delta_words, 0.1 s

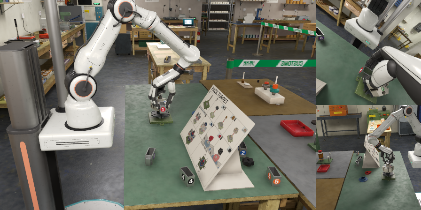R 30 509 1234, -1 100 -1, -99 -2 -12, 23, tips 21 45 176, 33 89 178, 9 90 177, -14 61 79, -31 59 72. Base. Camera 1489, 0 38 92, 100 -1 0

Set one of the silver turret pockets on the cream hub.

R down 4 tipaway 0 close 15t503535487i497481493m499483492r500500500l501500500 B500500500
